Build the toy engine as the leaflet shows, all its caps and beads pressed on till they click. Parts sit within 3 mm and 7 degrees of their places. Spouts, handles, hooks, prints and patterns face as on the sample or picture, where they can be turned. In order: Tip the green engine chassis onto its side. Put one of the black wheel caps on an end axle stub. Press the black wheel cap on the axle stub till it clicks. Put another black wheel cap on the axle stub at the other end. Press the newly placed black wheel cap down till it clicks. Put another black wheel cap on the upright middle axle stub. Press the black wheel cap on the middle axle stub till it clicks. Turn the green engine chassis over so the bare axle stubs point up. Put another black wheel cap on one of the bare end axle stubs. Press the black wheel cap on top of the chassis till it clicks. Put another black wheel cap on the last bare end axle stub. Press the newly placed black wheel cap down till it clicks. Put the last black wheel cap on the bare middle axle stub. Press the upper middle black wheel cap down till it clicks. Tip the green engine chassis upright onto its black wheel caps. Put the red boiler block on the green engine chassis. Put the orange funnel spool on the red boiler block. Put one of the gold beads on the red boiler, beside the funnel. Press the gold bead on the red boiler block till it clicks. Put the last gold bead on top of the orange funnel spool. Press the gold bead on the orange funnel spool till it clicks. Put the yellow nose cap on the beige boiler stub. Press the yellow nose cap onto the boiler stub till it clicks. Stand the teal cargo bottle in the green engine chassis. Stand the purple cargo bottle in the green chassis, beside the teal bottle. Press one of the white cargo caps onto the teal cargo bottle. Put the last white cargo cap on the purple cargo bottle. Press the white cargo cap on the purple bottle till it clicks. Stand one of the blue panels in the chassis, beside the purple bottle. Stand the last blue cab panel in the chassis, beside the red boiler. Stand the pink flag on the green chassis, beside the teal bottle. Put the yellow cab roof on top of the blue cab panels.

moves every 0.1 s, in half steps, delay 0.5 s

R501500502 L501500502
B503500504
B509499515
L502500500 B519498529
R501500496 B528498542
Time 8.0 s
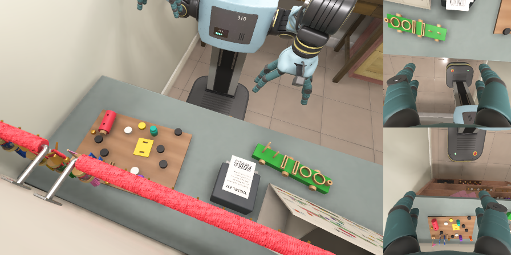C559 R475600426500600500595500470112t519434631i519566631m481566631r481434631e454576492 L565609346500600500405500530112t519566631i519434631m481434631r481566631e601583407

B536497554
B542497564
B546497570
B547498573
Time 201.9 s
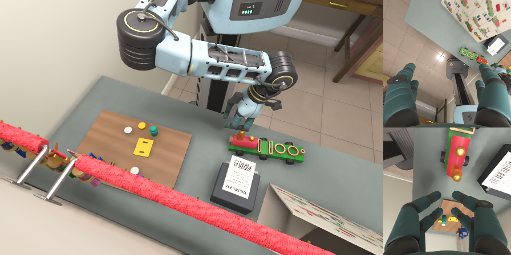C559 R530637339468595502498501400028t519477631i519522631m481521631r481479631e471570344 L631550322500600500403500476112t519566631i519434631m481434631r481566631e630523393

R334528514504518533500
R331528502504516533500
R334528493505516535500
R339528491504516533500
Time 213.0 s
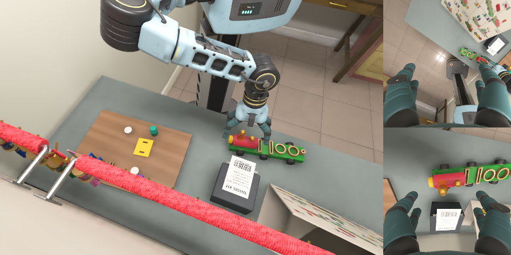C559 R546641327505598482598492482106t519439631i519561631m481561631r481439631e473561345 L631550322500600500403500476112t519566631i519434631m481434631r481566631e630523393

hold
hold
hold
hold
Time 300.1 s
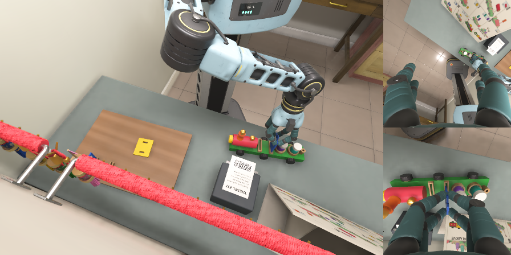C559 R573647329503598481598494484000t519493631i519507632m481507630r481493630e499568340 L631550322500600500403500476112t519566631i519434631m481434631r481566631e630524393

R498510501510500498500
R496512495516500498500
R496514491523500497500
R496514491522500496500
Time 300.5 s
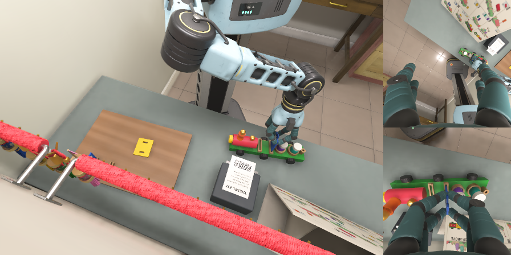C559 R573647329503598481598494484000t518493631i519507632m481507630r481493630e499568340 L631550322500600500403500476112t519566631i519434631m481434631r481566631e630524393

hold
R497512499510500498500
hold
hold
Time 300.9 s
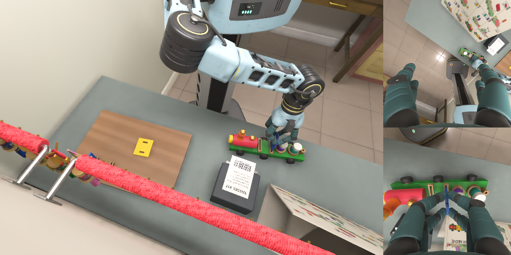C559 R573648329504599488598494483000t518493631i519507632m481507630r481493630e498569340 L631550322500600500403500476112t519566631i519434631m481434631r481566631e630524393

hold
hold
R497502503
R499494503501498502500
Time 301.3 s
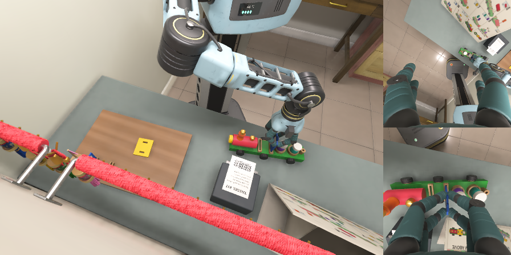C559 R573648328506600495598493483000t518493631i519507632m481507630r481493630e497571340 L631550322500600500403500476112t519566631i519434631m481434631r481566631e630524393

R503488503499498509500
R510486503499498513500
R510486503498498512500
hold
Ri499478488m499482490r499516492
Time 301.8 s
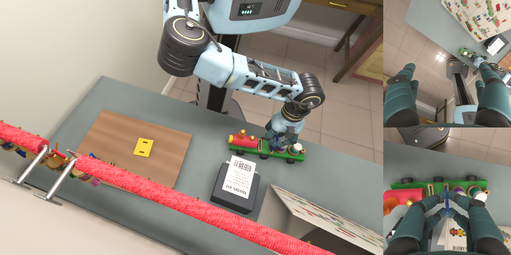C559 R573648328506600495598493483000t518493631i519507632m481507630r481493630e497571340 L631550322500600500403500476112t519566631i519434631m481434631r481566631e630524393

hold
hold
hold
hold
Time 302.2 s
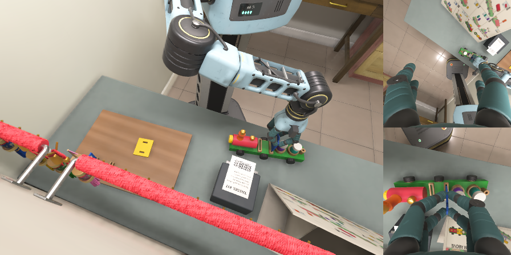C559 R574646328500600495599499484000t519493631i519507632m481507630r481493630e501570340 L631550322500600500403500476112t519566631i519434631m481434631r481566631e630524393

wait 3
R494502502488500498500
R493504505478500498500
R493508505478500498500
R497508503
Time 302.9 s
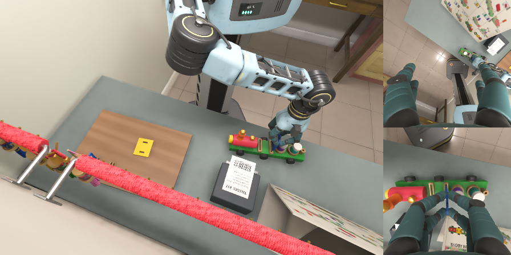C559 R574646328499600495599500484000t519493631i519507632m481507630r481493630e501570340 L631550322500600500403500476112t519566631i519434631m481434631r481566631e630524393

R500506504e504496500
R502504506497500499500e504498500
R503502507e504498500
R502502510e504502500
Re504500500
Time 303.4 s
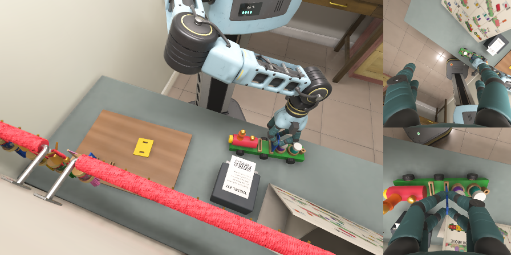C559 R573647328500599486599497484000t519493631i519507632m481507630r481493630e500569340 L631550322500600500403500476112t519566631i519434631m481434631r481566631e630524393

R499504509502500499500
hold
R498506505504500499500
R498506501510500498500
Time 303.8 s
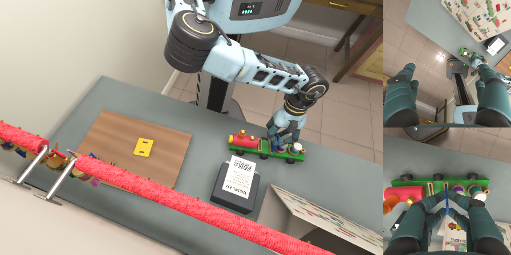C559 R574648328501599484599497484000t519493631i519507632m481507630r481493630e501568340 L631550321500600500403500476112t519566631i519434631m481434631r481566631e631523393

R498506494516500498500
R496506491522500496500i499478488m499483491r499516492
R496506489522500496500
R496506491516500496500
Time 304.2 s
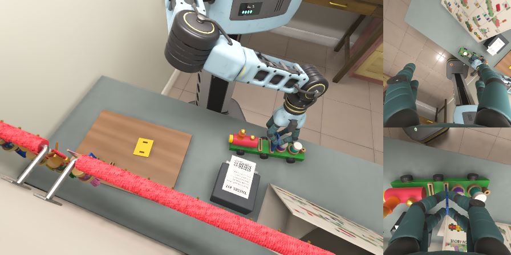C559 R574648329501599484599497484000t519493631i519507632m481507630r481493630e501568340 L631550322500600500403500476112t519566631i519434631m481434631r481566631e630523393

hold
hold
hold
hold
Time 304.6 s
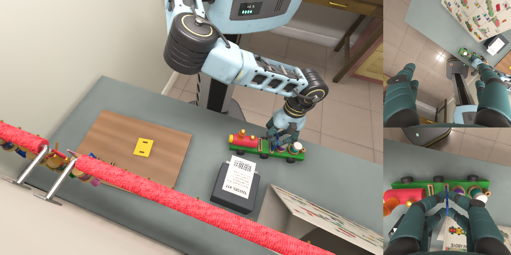C559 R574649329502600492599497484000t519493631i519507632m481507630r481493630e500570340 L631550322500600500403500476112t519566631i519434631m481434631r481566631e630523393

R497502499
R497496499
R498494501
R499496503
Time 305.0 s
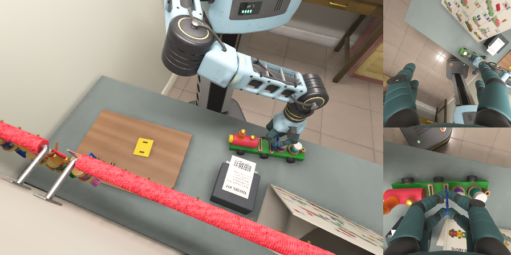C559 R573648328503600497599496484000t519493631i519507632m481507630r481493630e499571340 L631550322500600500403500476112t519566631i519434631m481434631r481566631e630524393

R500496504
hold
hold
hold
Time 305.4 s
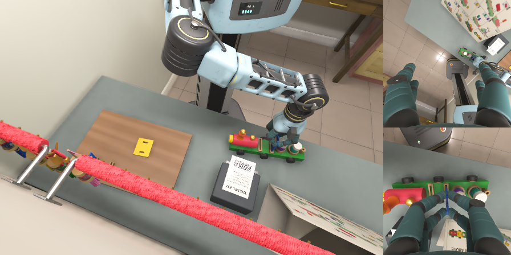C559 R573648328503600497599496484000t519493631i519507632m481507630r481493630e499571340 L631550321500600500403500476112t519566631i519434631m481434631r481566631e630524393

hold
hold
hold
hold
